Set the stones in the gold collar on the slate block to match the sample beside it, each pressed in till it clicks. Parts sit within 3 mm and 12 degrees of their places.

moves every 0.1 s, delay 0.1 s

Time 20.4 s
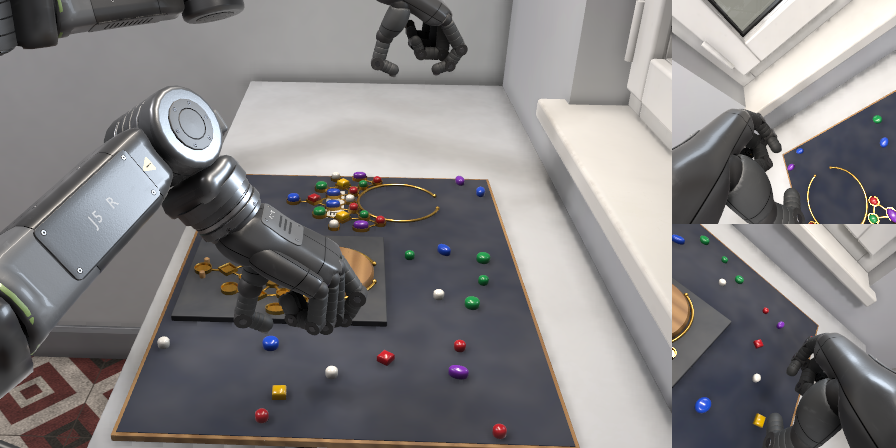C529 R493605384500600500600500500027t516516609i517571608m507543574r490540566l479539560e436568312 L528575479500600500400500495026t516484608i517430608m506456575r490460566l478461560e451556530

R496508497t502511499i501495500 L514527515500496500500t501490500i501505500
R496508497500499500500i500498500 L514527515500497500500t501493500
R496508498500499500500t501506500 L513528515500497499500t500497500i500501500e498509502
R496508497t499497499i500497499r500500499l500500499 L513528514500497499500t499502499i500503499m500500499r500500499l501500499
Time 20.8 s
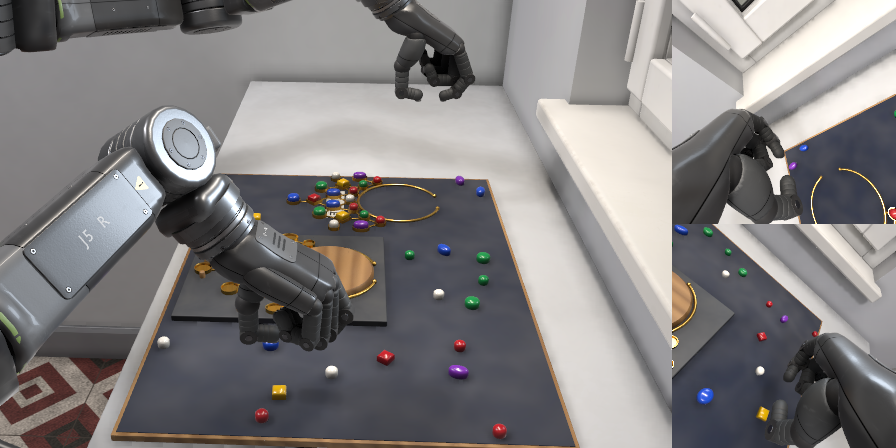C529 R492609383500600500600500501010t518528607i518564608m507543574r490540566l479539560e435570311 L534585485499600500401499490010t517472607i518437608m506456574r490460566l478461560e451561531

R496507497500499499500t500497500i500499500 L513528514500497499500t500502500i500501500m500500499r500499500l501500500
R496507497500498499500t500501500 L513528514500497500500t501500500m500500501
R496508498t500502499i500498499m500500499 L512528513500496500500t501498499i500502499m500500499l500500499
R496508497500499500500t500501500i500501500m499500500 L513528513t500498500i500499500m500500501l500499500
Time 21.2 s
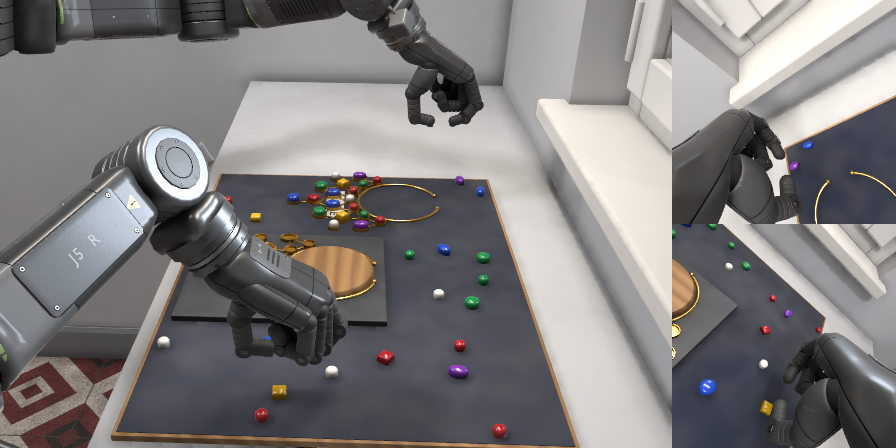C529 R491612382500600500600500503010t518527606i518562608m507543574r490540566l479539559e432571309 L539597491499600500401499486010t517472606i518438608m506457574r490460566l479461560e450564531

R496508497500499500500t500502500i500501500r500500501 L513529513500497499500t500499500i500501500
R496508497m500500501 L512528514500497500500t500497499i500502499m500500499r500500499l500500499
R496509498500499500500 L512528513500497500500t500498500i500499500m500499500r500501500l500501500
R496508498500499500500 L511527513501497499500
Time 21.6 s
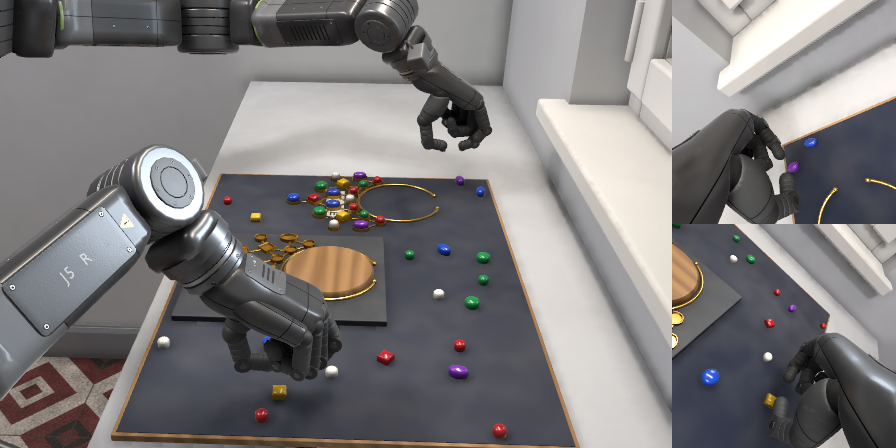C529 R490615381500600500600500504007t517530606i518563608m506543574r491540566l479539559e431572308 L544608496499600500402499482007t518470606i518439607m506457574r490459566l479461559e450569529

R497506498 L509523510501497499500t500500501m500500501l500500501
R497504498500499500500 L507517508
R498502499 L504509504
hold
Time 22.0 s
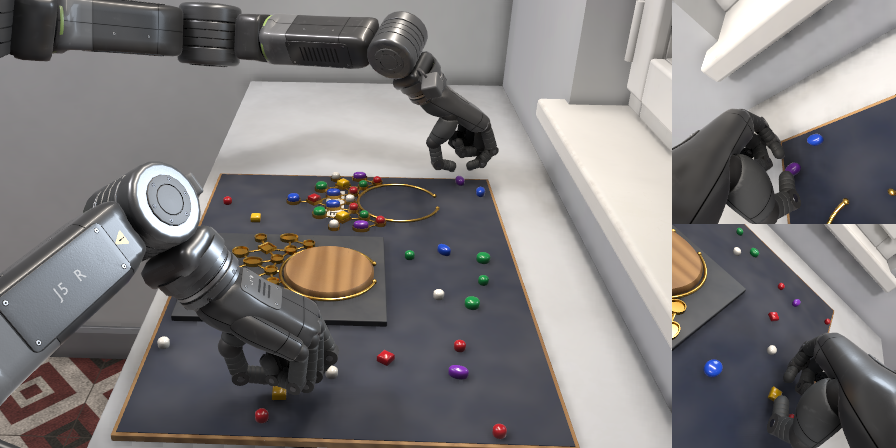C529 R489618380500600500600500506007t517531606i518563608m506543574r491540566l479539559e429574307 L548618500500600500402500479007t518468606i518437607m506456574r490460566l478461560e451573526

hold
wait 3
L498497500
hold
hold
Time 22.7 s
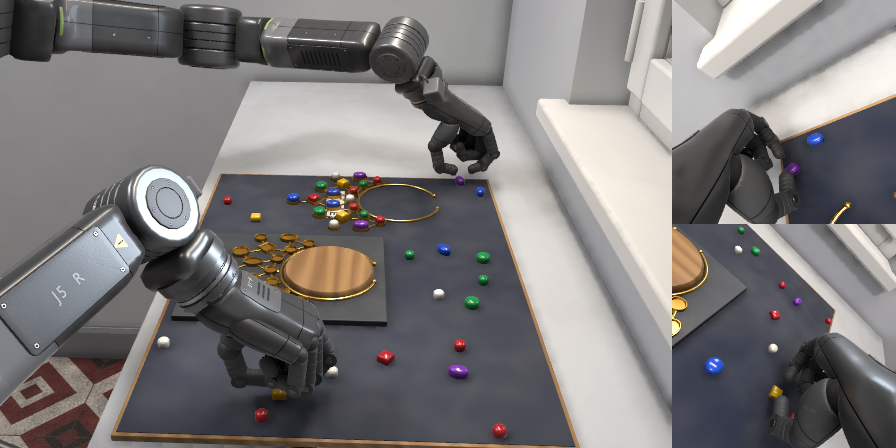C529 R489619380500600500600500506007t517531606i518563608m506543574r491540566l479539559e429574307 L549619501500600500402500478007t518468606i518437608m506456574r490460566l478461560e451573526

hold
R499505500500501500500
R499510500500502500500
R499510500500502500500
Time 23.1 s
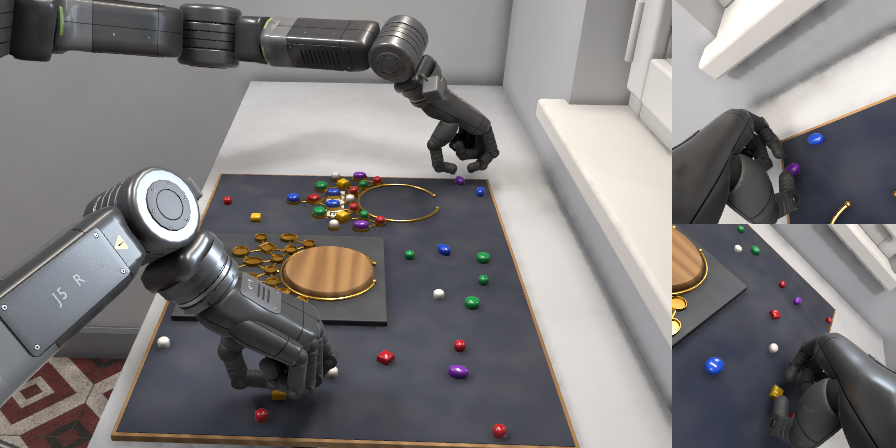C529 R489620380500600500600500505007t517531606i518563608m506543574r491540566l479539559e429574307 L548618501500600500402500478007t518468606i518437608m506456574r490460566l478461560e451573526

hold
hold
hold
R499499501t500502500i500497500
R500500501t500505500i500495500
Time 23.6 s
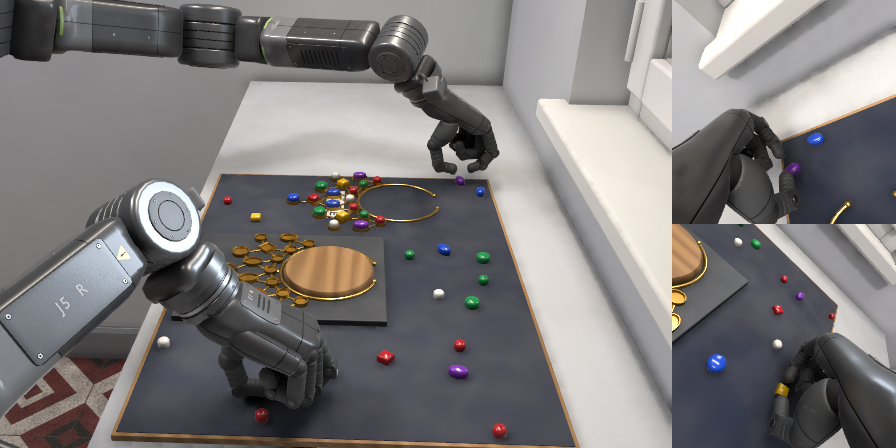C529 R489622380500600500600500504007t517531606i518563608m506543574r491540566l479539559e429575307 L548618501500600500402500478007t518468606i518437608m506456574r490460566l478461560e451573526

hold
Ri501495500
Rt500498499i500499499
Rt501501498i501497498m500500498r500500498
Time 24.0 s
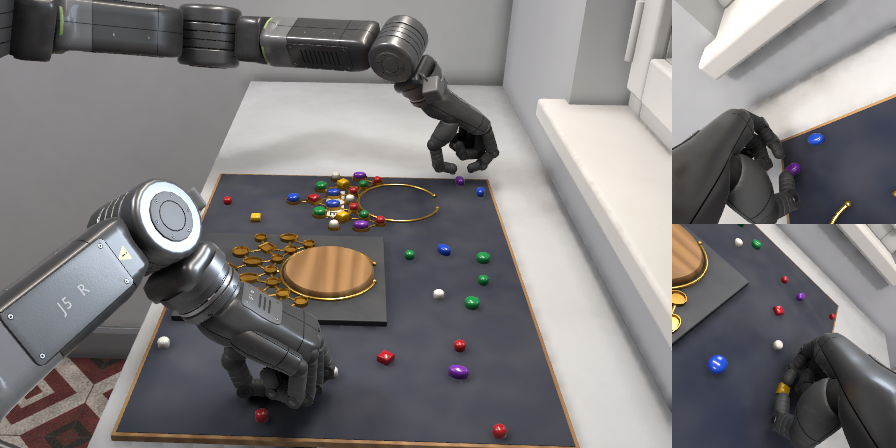C529 R489622380500600500600500504002t517534606i518559608m506543574r491540566l479539559e429576308 L548618501500600500402500478007t518468606i518437608m506456574r490460566l478461560e451573526

Rt501504498i501495497m500500497r500500497l500500498
R499498500t501505498m500500497l501500497
R499493500t500506498i501494498m500500497r500500497e502494499
R498487502500499500500m500500497r499500497l501501497 Le501497500
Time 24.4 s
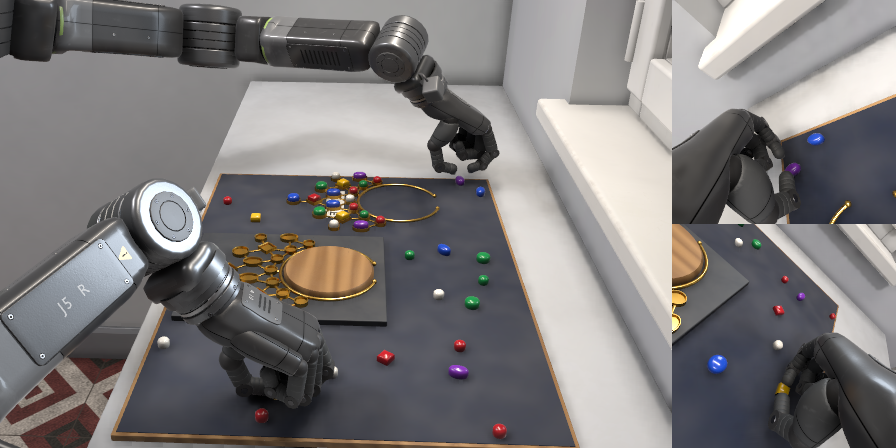C529 R489622380500600500600500504002t518534606i519558608m506543571r491540564l479539557e429576308 L548618501500600500402500478007t518468606i518437608m506456574r490460566l478461560e451573526

R496484516500492500500i501494497m500500497
R492484533500483500500t501507497i501493497m500500497r500500497l500500498
R488486550500474500500m500500497l500500498
R486487559500469500500m500500497r500501497l500500498
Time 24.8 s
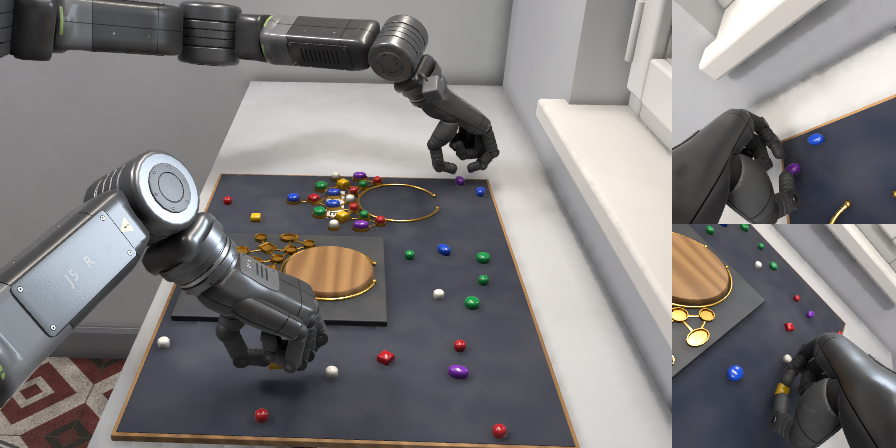C529 R487617388500600500598500518001t518534606i519558608m507543568r490540560l479539554e432573309 L548618501500600500402500478007t518468606i518437608m506456574r490460566l478461560e451572527

R485493563500467500500e528500527
R486498562501467500500t500507497m500501497r500501498l500501498e528500530
R488503552501472500500
R491503538501479500500r500501499l500501499
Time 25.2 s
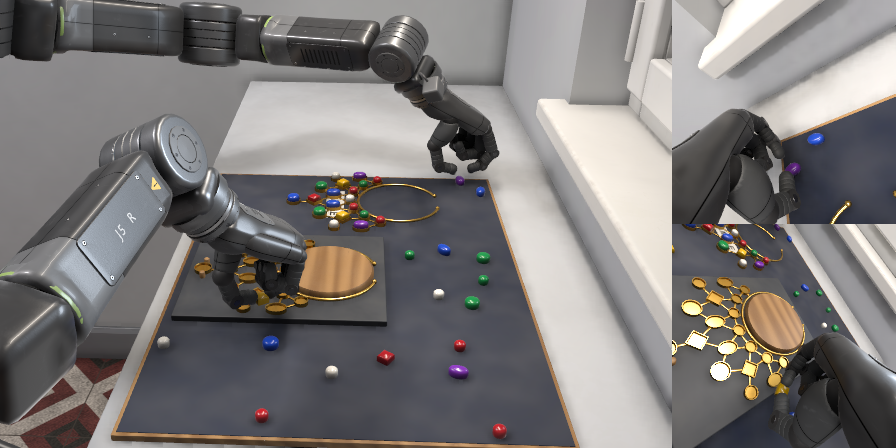C529 R481615412500600500582500558002t518534606i519557609m507544564r490541557l479540552e442573319 L548619501500600500402500478007t518468606i518437608m506456574r490460566l478461560e451572527

R494502521501489500500
hold
R498500501500499500500i501493496m500501499r499501499l500501500
R499499499500500500500
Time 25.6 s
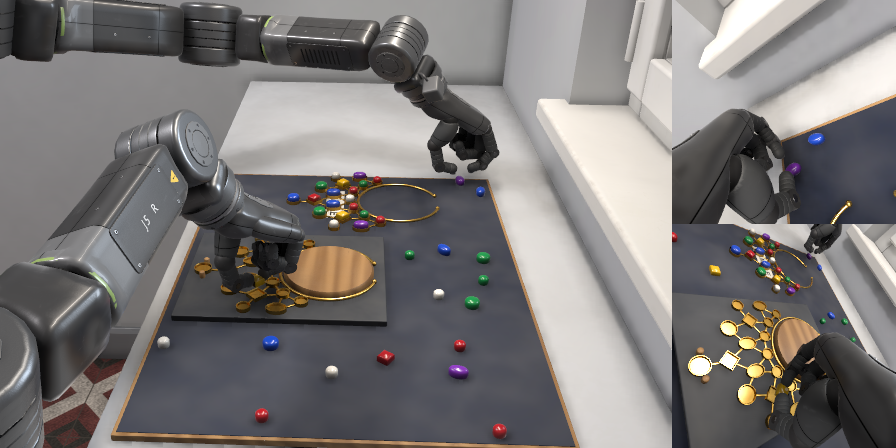C529 R480616420500600500573500568002t518534606i519558609m507544563r490542557l478541551e446574325 L548618501500600500402500478007t518468606i518437608m506456574r490460566l478461560e451572527

hold
R499502499 L499503499
R498507499500502500500 L499509498499502500500
R498509499 L499511498499503500500
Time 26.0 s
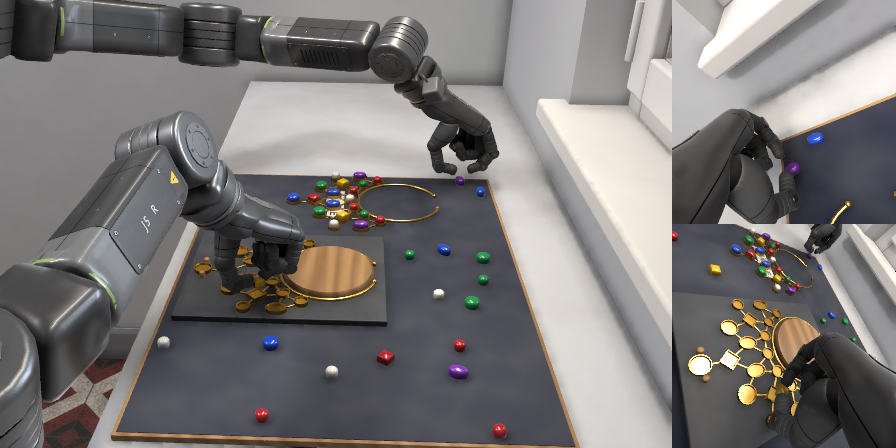C529 R479616420500600500573500568002t518534607i518558609m507545562r490542556l478542551e446574325 L548619501500600500402500479007t518468606i518437608m506456574r490460566l478461560e451572527

R499505499500502500500 L499506499
hold
L499499500
hold
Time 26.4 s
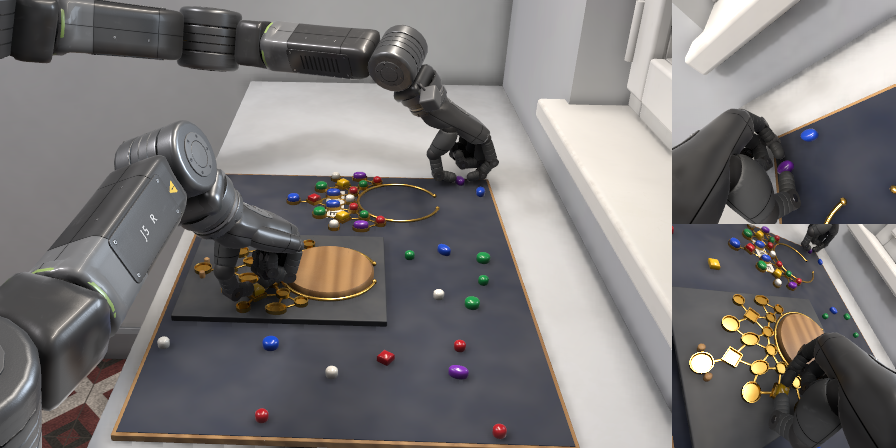C529 R479619420500600500575500567002t518534607i518558609m507545562r490542556l478542551e446576325 L549622501500600499402500481007t518468606i518437608m506456574r490460566l478461560e451574527

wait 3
R499499499
hold
hold
R499500499t501503499i501496498 L499499499t500495500i500505500
Rt500499500i500499500
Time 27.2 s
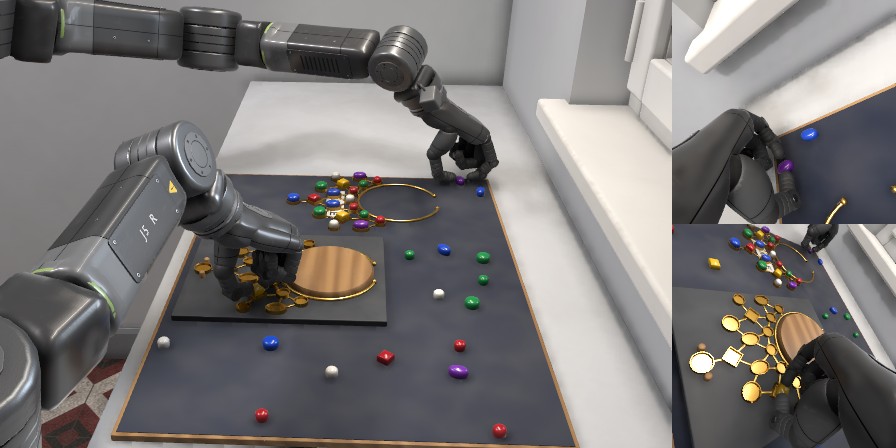C529 R479619420500600500574500567002t518534607i518558609m507545562r490542556l478542551e446576325 L549622501500600499402500481006t518468606i518437608m506456574r490460566l478461560e451574527

Ri500501500 L499499499501500500500i500505500
R499500499t500498500i500502500 Lt500502500i500501500
Rt500497500i500503500 Lt500500498i500502498m500500499r500500499l501500499
R499498499i500503500 Lt501497497i501504497m500500497r500500497l501500497
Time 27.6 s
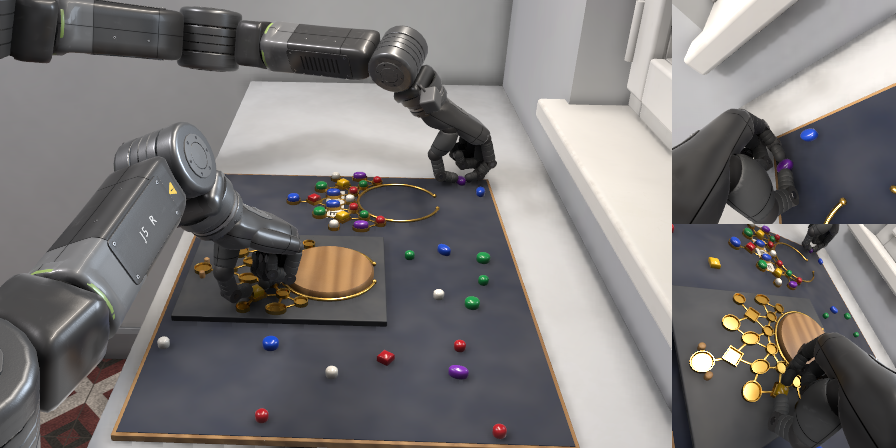C529 R479619419500600500575500567005t518532607i518559609m507545562r490542556l478542551e446576325 L549622501500600500402500481002t517466607i518441608m506457574r490460566l478461560e451574527

R499490499t500499500m500500501r500500501 Lt501495497i501505497
R501482497t500501500i500502499m500499505r500498503l500500503 Lt500498499i500502499m500500497r500500497l501500497
R509483486500505499500m500499506r500498506l500499504 L498492499t500497499i500504499m500500497r500500497l501500497
R518489472500510499500m500500506r500499504l501497504 L497487498500502499500t500496499m500500497
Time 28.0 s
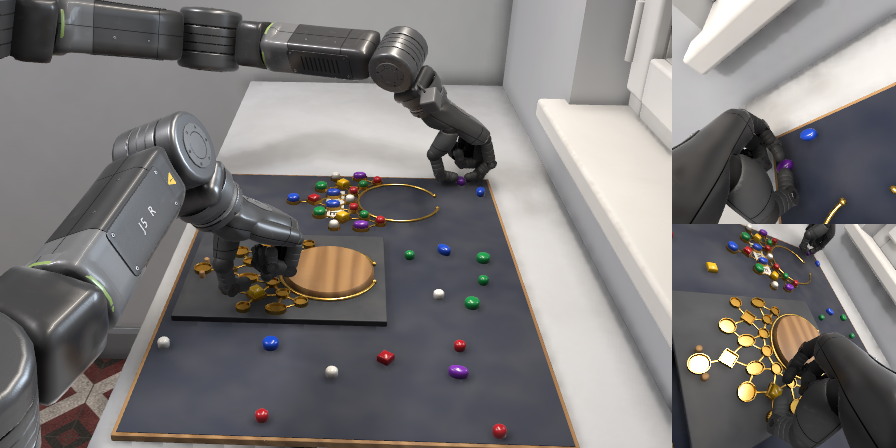C529 R480615419500600500575500566007t518531607i518562608m507544565r490541558l478542553e446575325 L549622501500600500402500481001t518465605i518442607m506457570r490460562l479461556e451574526

R526496458500515500500m500500506l501498504 L489485491500509499500t501495498i501505498m500500497r500500497l500500498
R532499450500518500500m500499505r500500502l501499504e482493478 L478489484500517500500t501494498i501506498m500500497r500499497l500499498
R534505448500519500500m500499504e482496480 L468491477500525500500m500500497
R533510450500519500500r500500502e484499483 L462491473500530500500i501506497m500500497r500499498l500499498
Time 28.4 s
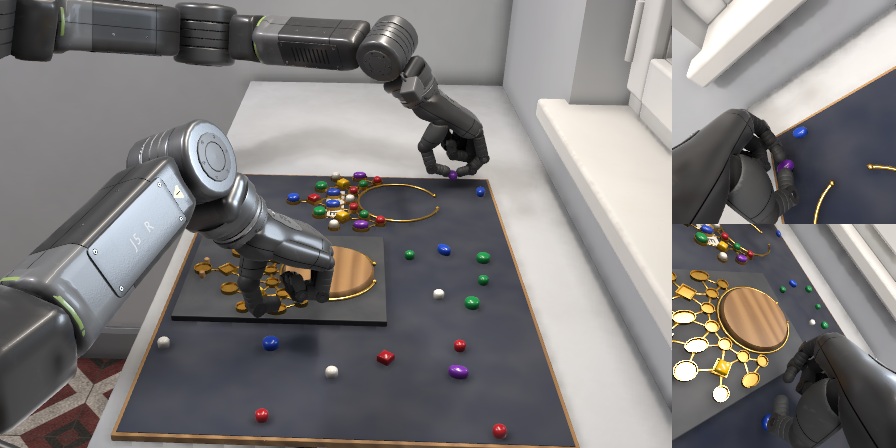C529 R491614403500600500587500550006t518532606i518563608m507544573r490540563l479539558e441573318 L543618497500600500400500496001t518465606i518442608m506456566r490460559l479460553e449573530

R526513458500516500500r500500502l500500501e488503488 L460492470500532500500t500493497r500499498
R520511468500512500500r500500502 L459492469500533501500m500499498l500499499
R511506483r500500502 L459493469499533501500
L459494470499534501500m500499499r499499499l500499499
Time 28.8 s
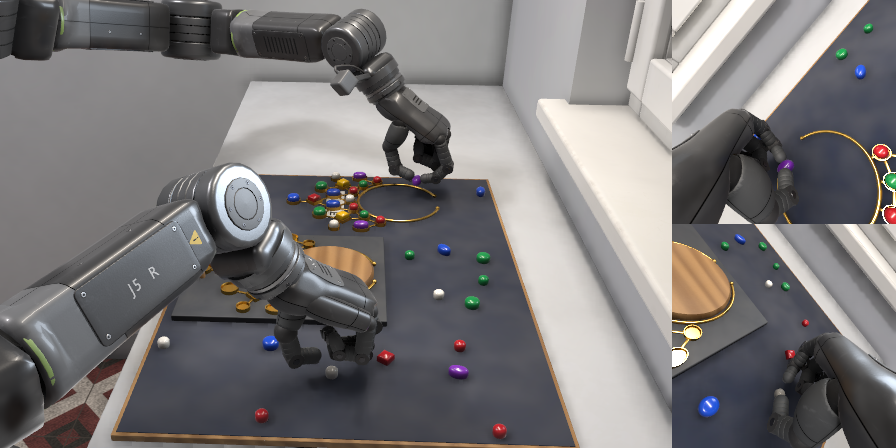C529 R501619388499600500595501532006t518532606i518563608m507543574r490540565l478539559e436573313 L529615485501600501407500537001t518465606i518442608m506456563r490459557l478459552e442573538

L459496470499534501500e493498507
L459497470500533501500
L459498469500533500500r500498499
L459500469500533500500
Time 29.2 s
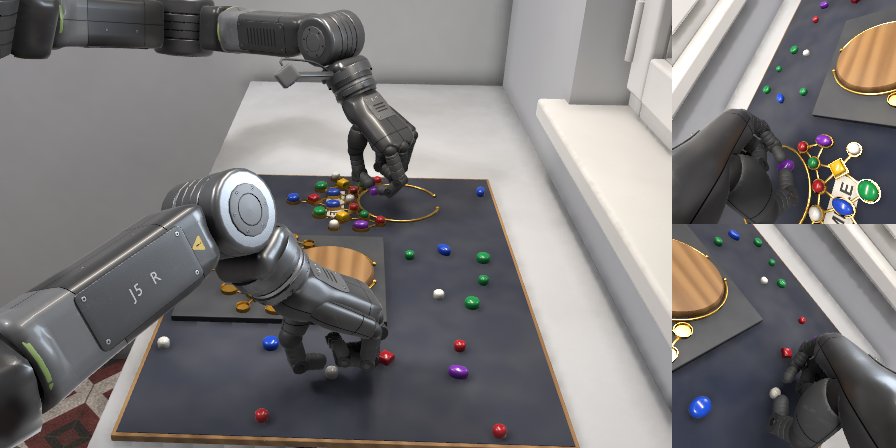C529 R501619388500600500595500532006t518532606i518563608m507543574r490540566l478539559e436573312 L513614474500600501432500573002t517465606i518442608m506455563r490458556l478458551e439573541

L460501470499533501500
L459502469499533501500
L459502469500533501500
L461503470500532500500
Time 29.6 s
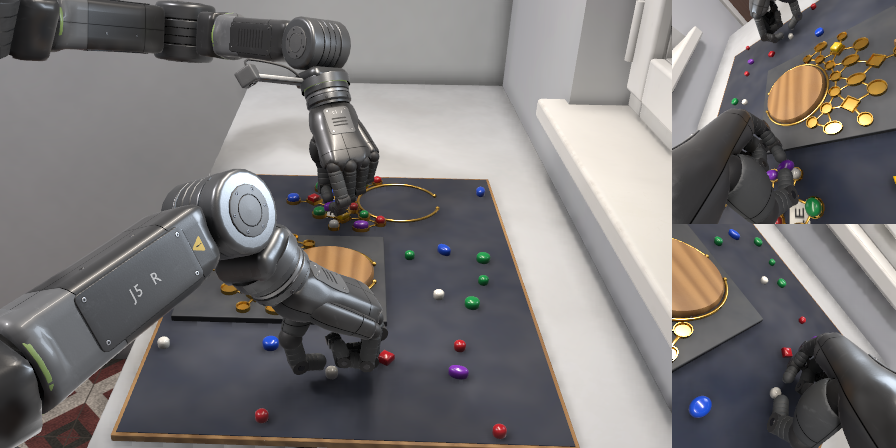C529 R501619388499600500595500532006t518532606i518563608m507543574r490540566l478539559e436573312 L498615462501600500469500595002t517465606i518442608m506455563r490457555l478458551e439575540

L467503475500527501500
L475502482500520501500
R499499500 L485501490500511501500
hold
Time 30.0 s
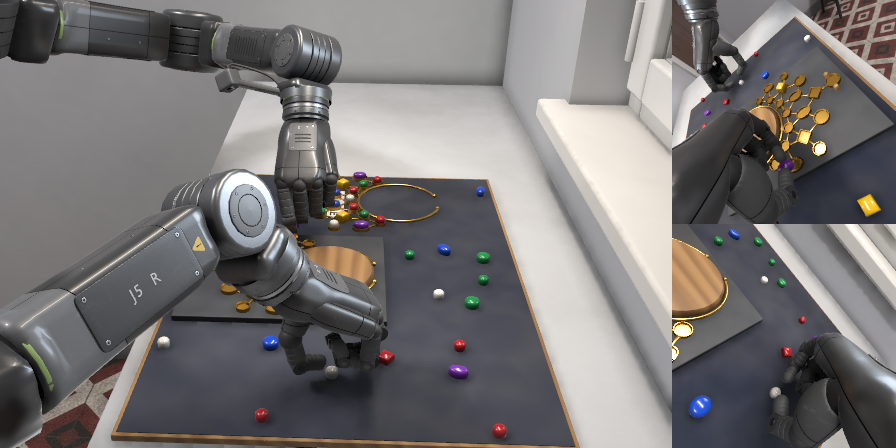C529 R501619388499600500595500532006t518532606i518563608m507543574r490540566l478539559e436573312 L487616453500600500502500600002t517465606i518442608m506455563r490457555l478458551e442577536

hold
hold
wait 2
R499505500500501499500 L501500499
R499510501 L502502498500499500500
